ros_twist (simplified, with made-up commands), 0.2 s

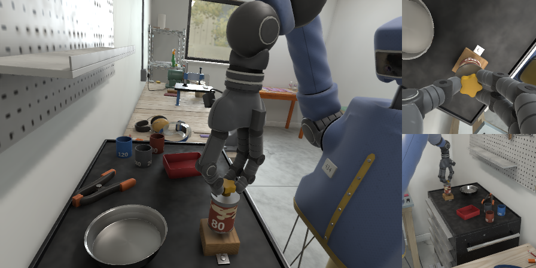R 562 174 149, 0 0 -100, -87 -50 0, 20, tips 0 -22 176, 15 20 177, -15 21 178. Camera 685 535 385, -16 -92 -36, -99 13 10

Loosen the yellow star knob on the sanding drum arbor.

twist: {linear: {x: -0.004, y: 0.001, z: 0.000}, angular: {x: -0.02, y: 0.01, z: 1.99}}
gripper: {position: 0.005}
thumb: {thumb_x: 0.000, thumb_y: 0.000, thumb_z: 0.000}
index: {index_x: 0.000, index_y: 0.000, index_z: 0.000}
middle: {middle_x: 0.000, middle_y: 0.000, middle_z: 0.000}
